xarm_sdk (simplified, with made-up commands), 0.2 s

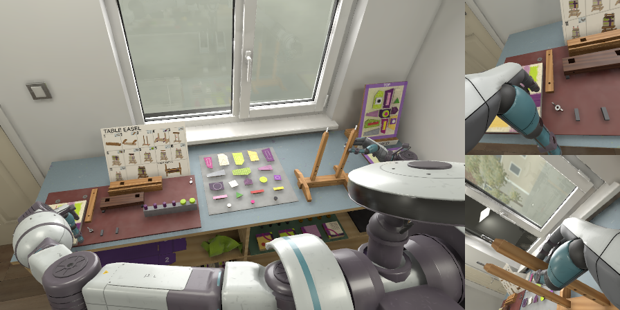R 764 -396 247, 4 100 -2, 100 -4 -5, 19, tips 22 38 153, 32 77 154, 6 79 153. L 643 876 87, -5 -24 -97, -93 -35 14, 84, tips 22 14 152, 22 -128 153, 8 -55 93. Base. Camera -140 383 1112, 73 -16 -67, -19 -98 2
right.set_servo_cartesian([763.9, -395.8, 247.0, -115.6, -87.1, 23.2])
right.set_gripper_position(134)
right.move_thumb(21.6, 38.5, 153.2)
right.move_index(31.6, 76.8, 154.4)
right.move_middle(6.3, 78.5, 153.4)
left.set_servo_cartesian([642.6, 876.3, 87.4, 172.0, -12.1, -67.9])
left.set_gripper_position(603)
left.move_thumb(21.8, 13.6, 151.6)
left.move_index(21.8, -127.9, 153.3)
left.move_middle(8.3, -54.5, 93.0)
base.move(0.0, 0.0, 0.0)

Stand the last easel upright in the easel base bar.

right.set_servo_cartesian([763.7, -395.6, 246.2, -116.8, -87.1, 24.4])
right.set_gripper_position(211)
right.move_thumb(21.6, 30.5, 153.2)
right.move_index(30.6, 84.8, 154.4)
right.move_middle(6.3, 85.5, 154.4)
left.set_servo_cartesian([642.4, 876.1, 86.8, 172.0, -12.1, -67.9])
left.set_gripper_position(604)
left.move_thumb(21.8, 13.7, 151.6)
left.move_index(21.6, -129.5, 153.4)
left.move_middle(8.4, -55.2, 93.4)
base.move(0.0, 0.1, 0.0)
